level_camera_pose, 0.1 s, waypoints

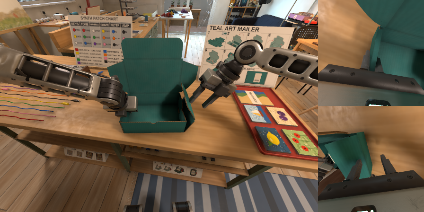R 155 313 335, -45 89 -1, 89 45 2, 55. L -136 379 353, -1 87 49, 100 1 2, 9. Base. Head -3 45. Camera 401, 0 71 71, 100 0 0
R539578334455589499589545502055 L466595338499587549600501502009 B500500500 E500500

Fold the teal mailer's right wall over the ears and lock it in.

R539579334455589499589545502055 L466597338499586550600500501000 E502499
